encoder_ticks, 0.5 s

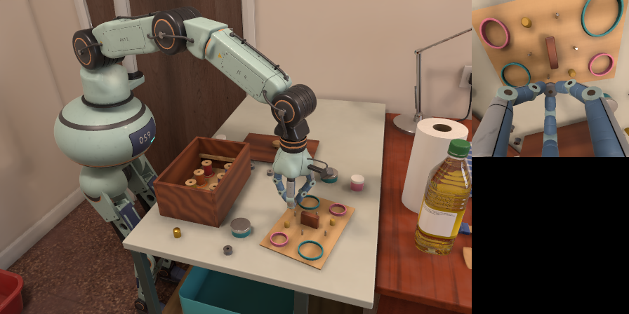R joints 18 66 45 2 63 124, 641 -218 857, 0 0 -100, -80 -60 0, 14, tips 0 -15 146, 14 8 145, -12 7 146. Torso joints 303. Base. Camera 794 -931 1426, -33 79 -52, 94 34 -7
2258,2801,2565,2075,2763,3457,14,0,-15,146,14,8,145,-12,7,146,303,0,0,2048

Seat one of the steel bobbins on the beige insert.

2256,2824,2534,2076,2770,3450,0,0,-1,138,-4,-2,134,6,-3,134,303,0,0,2048
